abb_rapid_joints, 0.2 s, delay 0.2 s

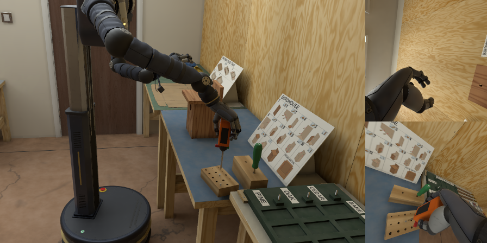R joints 59 62 -85 79 51 -35 47, 599 -435 223, 0 0 -100, 99 -15 0, 36, tips 15 22 124, 21 73 125, 4 73 125, -13 72 121, -28 88 110. L joints -7 -2 -52 99 -119 -72 53, 431 46 372, 71 69 -12, -48 35 -81, 34, tips 15 -22 124, 24 -71 125, 6 -71 125, -10 -40 66, -22 -39 59. Torso joints 937. Base. Camera 468 -1525 723, -3 92 -39, 100 5 6
T_ROB_R: MoveAbsJ [59.3,61.6,-85.1,78.8,50.7,-35.0,46.7], vmax, fine, tool0;
T_ROB_R: g_MoveTo 35.8;
T_ROB_R: Set_thumb [15.0,21.9,124.1];
T_ROB_R: Set_index [20.6,72.6,125.3];
T_ROB_R: Set_middle [4.2,72.8,125.1];
T_ROB_R: Set_ring [-12.6,72.1,121.4];
T_ROB_R: Set_little [-27.8,87.7,109.7];
T_ROB_L: MoveAbsJ [-7.4,-1.8,-51.7,99.0,-119.3,-71.9,52.6], vmax, fine, tool0;
T_ROB_L: g_MoveTo 33.9;
T_ROB_L: Set_thumb [15.0,-22.2,124.2];
T_ROB_L: Set_index [24.2,-71.4,125.5];
T_ROB_L: Set_middle [6.2,-70.9,124.9];
T_ROB_L: Set_ring [-10.1,-40.3,65.8];
T_ROB_L: Set_little [-21.6,-38.7,59.2];
Set_torso [937.2];
Set_base [0.0,0.0,0.0];

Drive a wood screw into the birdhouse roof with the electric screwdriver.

T_ROB_R: MoveAbsJ [59.4,61.6,-85.1,78.9,50.7,-35.2,46.7], vmax, fine, tool0;
T_ROB_R: g_MoveTo 21.2;
T_ROB_R: Set_thumb [15.9,56.9,111.1];
T_ROB_R: Set_index [20.1,51.1,119.4];
T_ROB_R: Set_middle [4.1,61.6,122.1];
T_ROB_R: Set_ring [-11.9,66.3,120.0];
T_ROB_R: Set_little [-27.9,88.8,109.7];
T_ROB_L: MoveAbsJ [-5.3,-1.3,-54.5,102.9,-107.6,-71.9,27.9], vmax, fine, tool0;
T_ROB_L: Set_thumb [15.1,-22.1,124.2];
T_ROB_L: Set_index [24.7,-70.5,125.5];
T_ROB_L: Set_middle [6.1,-71.0,124.9];
T_ROB_L: Set_ring [-10.2,-40.2,65.6];
T_ROB_L: Set_little [-20.9,-38.8,59.0];
